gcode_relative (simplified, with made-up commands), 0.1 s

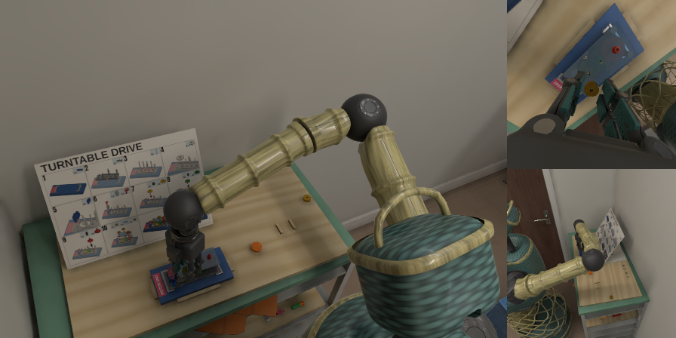R 484 232 107, -1 0 -100, -83 -56 0, 32. Camera -80 359 1059, 63 -32 -71, -37 -92 8

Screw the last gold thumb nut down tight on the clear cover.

G91 G1 X0.0 Y-0.9 Z10.1 A0.0 B0.0 C0.6 S32.1
